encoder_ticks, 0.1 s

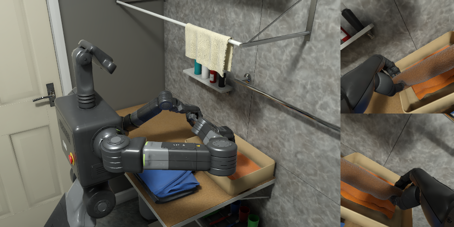R joints 93 39 -104 108 -147 59 -87, 560 -102 991, 27 16 -95, 96 0 27, 13, tips 15 31 125, 21 59 126, 4 60 126, -13 53 122, -28 54 109. L joints 39 19 -30 109 13 -82 38, 560 106 993, 27 -15 -95, -96 0 -28, 14, tips 15 -30 125, 21 -60 126, 4 -59 126, -13 -53 122, -27 -54 109. Torso joints 328. Base. Camera -270 -1067 1806, 44 77 -46, 86 -50 -1
3106,2491,869,3280,371,2721,1058,13,15,31,125,21,59,126,4,60,126,-13,53,122,-28,54,109,2487,2259,1707,3288,2199,1117,2483,14,15,-30,125,21,-60,126,4,-59,126,-13,-53,122,-27,-54,109,328,0,0,2048

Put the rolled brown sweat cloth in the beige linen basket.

3107,2486,869,3283,369,2727,1061,0,15,36,124,21,56,125,4,58,125,-13,52,121,-28,54,109,2484,2263,1711,3292,2202,1118,2483,0,15,-34,124,21,-57,125,4,-57,124,-13,-52,121,-27,-54,109,328,14,-29,2048
